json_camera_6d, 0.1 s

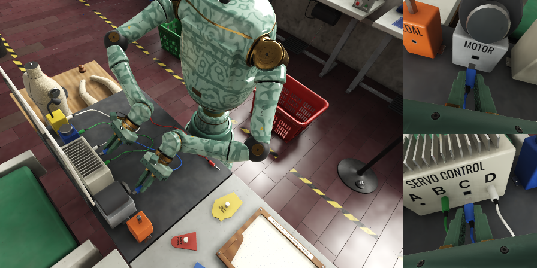R -369 60 1007, -67 73 11, -64 -65 40, 15. L -220 193 925, -59 80 7, -73 -57 38, 15. Base. Camera 922, 9 -61 -79
{"right": {"position": [-0.369, 0.060, 1.007], "rotation": [-0.363, -0.198, -0.911, -0.644, -0.653, 0.398], "gripper": 0.015}, "left": {"position": [-0.220, 0.193, 0.925], "rotation": [-0.346, -0.178, -0.921, -0.726, -0.571, 0.383], "gripper": 0.015}, "base": [0.000, 0.000, 0.000]}

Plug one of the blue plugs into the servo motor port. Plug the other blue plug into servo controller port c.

{"right": {"position": [-0.374, 0.067, 1.009], "rotation": [-0.352, -0.177, -0.919, -0.681, -0.625, 0.381], "gripper": 0.000}, "left": {"position": [-0.225, 0.197, 0.924], "rotation": [-0.363, -0.188, -0.913, -0.695, -0.598, 0.399], "gripper": 0.000}, "base": [0.000, 0.000, 0.000]}
